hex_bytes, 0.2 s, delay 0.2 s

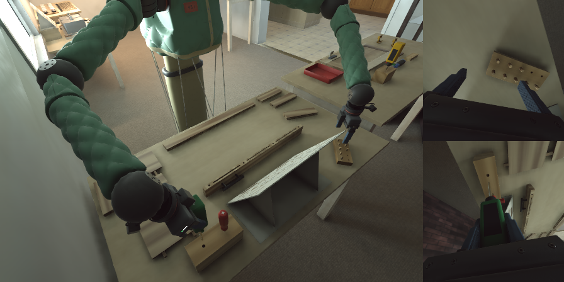R -76 506 254, 36 90 25, -58 0 82, 42. L 573 707 748, 0 100 0, -15 0 -99, 104. Base. Camera 782, -5 69 72, 100 7 0

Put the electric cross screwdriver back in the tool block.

83080C86E800800800B638008008008008008000EF800800800
